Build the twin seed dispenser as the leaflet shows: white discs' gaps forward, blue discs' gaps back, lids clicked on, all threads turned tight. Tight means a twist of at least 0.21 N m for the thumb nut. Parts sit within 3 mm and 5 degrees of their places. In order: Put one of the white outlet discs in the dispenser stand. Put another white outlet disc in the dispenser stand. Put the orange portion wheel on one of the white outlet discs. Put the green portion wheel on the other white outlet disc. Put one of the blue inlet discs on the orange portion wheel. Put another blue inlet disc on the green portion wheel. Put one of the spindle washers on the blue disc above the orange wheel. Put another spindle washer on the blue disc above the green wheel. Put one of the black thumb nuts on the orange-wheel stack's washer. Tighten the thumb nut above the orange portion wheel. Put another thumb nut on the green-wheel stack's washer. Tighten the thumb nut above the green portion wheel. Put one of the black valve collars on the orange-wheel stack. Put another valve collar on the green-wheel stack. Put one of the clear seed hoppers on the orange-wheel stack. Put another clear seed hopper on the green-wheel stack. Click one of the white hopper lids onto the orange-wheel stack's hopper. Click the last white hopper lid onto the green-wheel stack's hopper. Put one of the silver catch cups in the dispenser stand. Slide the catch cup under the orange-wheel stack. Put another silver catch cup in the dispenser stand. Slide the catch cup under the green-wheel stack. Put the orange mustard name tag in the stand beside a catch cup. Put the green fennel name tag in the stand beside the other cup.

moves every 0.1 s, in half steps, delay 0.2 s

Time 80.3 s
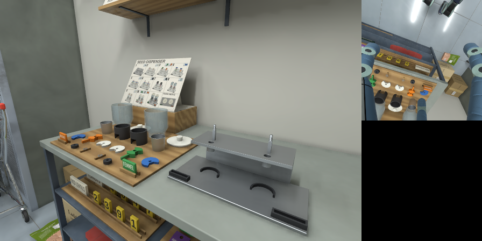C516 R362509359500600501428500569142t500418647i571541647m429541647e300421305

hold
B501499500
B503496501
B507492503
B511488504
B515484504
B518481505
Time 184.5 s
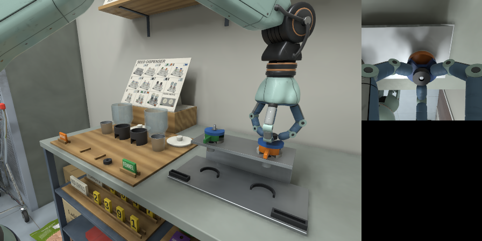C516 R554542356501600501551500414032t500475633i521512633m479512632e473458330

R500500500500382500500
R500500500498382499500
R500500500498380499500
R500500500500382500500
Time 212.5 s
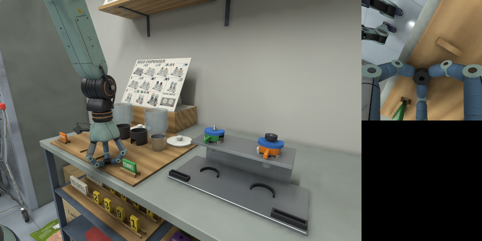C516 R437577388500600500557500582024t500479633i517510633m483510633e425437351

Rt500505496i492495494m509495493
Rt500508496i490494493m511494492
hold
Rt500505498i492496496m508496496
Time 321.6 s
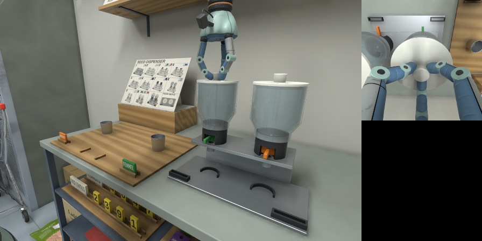C516 R523505377502600500457501590019t500482645i515509645m485508645e448438333

Rt500500499i499500500m500500499
R500506500t500498500i501501500m498501500
R502482501t500496500i503502500m496502500
R500454503t500487501i512507501m487507501
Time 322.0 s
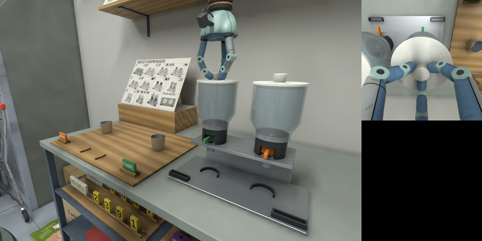C516 R523504377502600499457502590022t500480645i516509645m484509645e448438333

R488446509502502501500t500475500i523513500m478513500
R471462521503504500500t500481501i519510501m482510501
R445494541503510500500t500491500i511506500m490506500
R420522560506514499500
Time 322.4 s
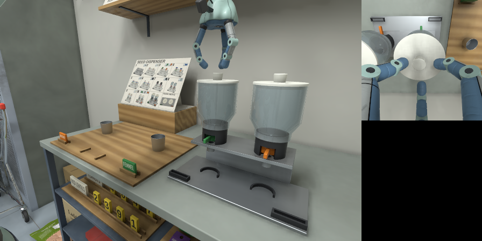C516 R521496379501600500458501591058t500461646i531518646m469518646e448438333

R410538569506516499500
R406544569506516499500
R403546572507516501500
R403546572507516501500
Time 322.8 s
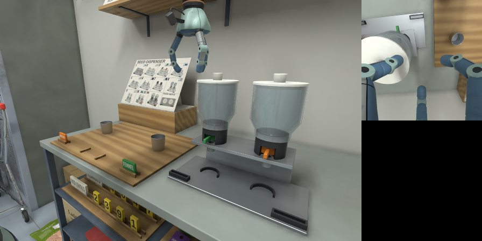C516 R504501392502600503468498595070t500457646i537522646m463521646e439434334

R403546572507516501500
R405546570507516501500
R405546570509516502500
R407546570509516502500
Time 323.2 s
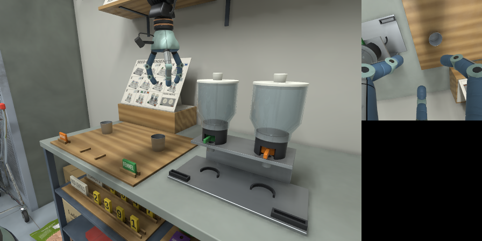C516 R483511407503600507480494598070t500457646i538522646m463521646e430431335

R406548571507516501500
R405548573507516501500
R406544571509514502500
R405546570508514503500
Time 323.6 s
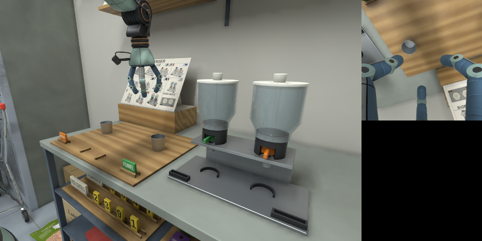C516 R462521423504599512492489599070t500457646i538522646m463521646e425432340

R405546570508516503500
R406548571509516502500
R406548571509516502500
R405546570508516503500
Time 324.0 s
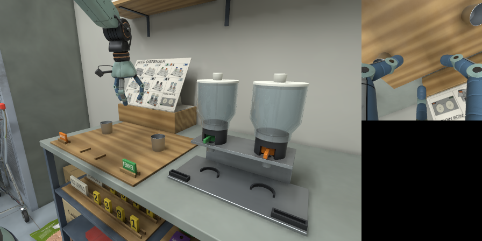C516 R442531438505599516504484599070t500457646i538522646m463521646e421435349

R405546570508516503500
R406546571509516502500
R409546568509514502500
R418542563508512503500
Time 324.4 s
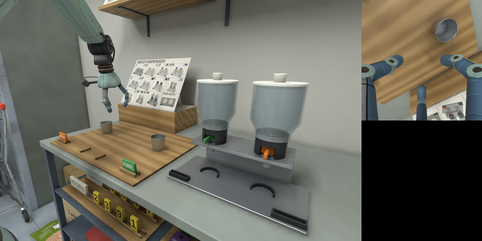C516 R421541453505598520516479596070t500457646i538522646m463521646e415442361

R444538543506510502500
R471530521
R489516507
R499506502502500501500
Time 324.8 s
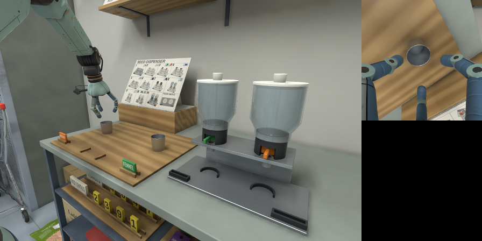C516 R406550465506597524525475594070t500457646i538522646m463521646e408452371

hold
hold
R504518498
R505536497
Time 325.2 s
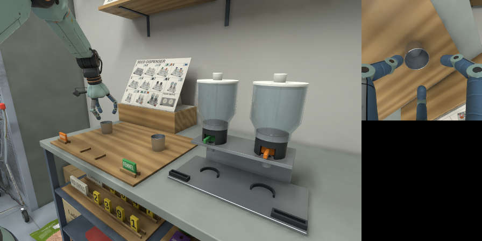C516 R405551465506597525525475594070t500457646i538522646m463521646e407453372

R504548498500502500500
R502548501
R500548500
R500540500
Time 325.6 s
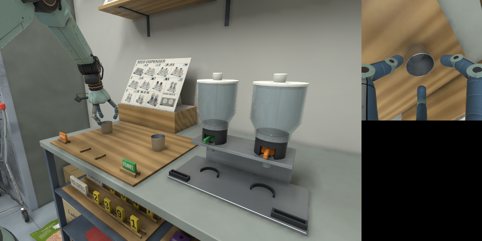C516 R406559465506597525526475593070t500457646i538522646m463521646e407455374

R501524498
R500508500
hold
hold
